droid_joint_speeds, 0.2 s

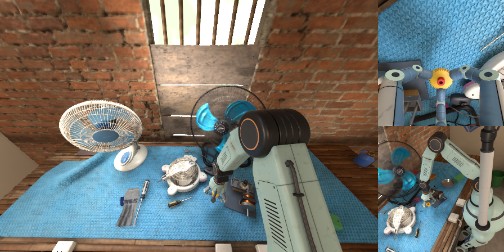R joints -8 39 119 -3 16 -24, 402 63 818, 0 0 -100, 82 57 0, 36, tips 0 -26 132, 23 13 132, -23 13 132. Torso joints 303. Base. Camera 57 211 1569, 80 1 -60, 1 -100 0

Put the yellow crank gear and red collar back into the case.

[0.38, -0.27, -0.15, 0.15, 0.42, -0.52, 0.85, 0.000, 0.000, 0.000, 0.000, 0.000, 0.000, 0.000, 0.000, 0.000, 0.000, 0.000, 0.000, 0.00]
